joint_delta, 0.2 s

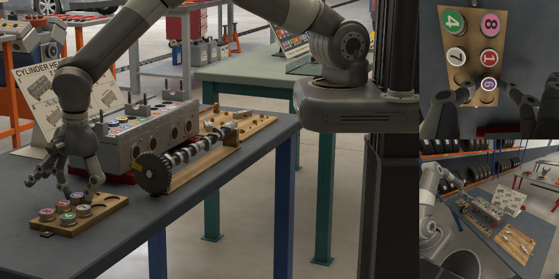R joints -23 55 -9 78 -6 52 24, 699 185 44, 5 -2 -100, 90 -43 5, 32, tips 0 -30 176, 30 122 159, 0 26 178, -30 125 157. Torso joints 806. Base. Camera 327 1646 614, 3 -96 -29, -100 -3 -1

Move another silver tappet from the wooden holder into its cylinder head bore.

R500500500500500499501482t500520491i500499501m500468485r500495505 B500500500
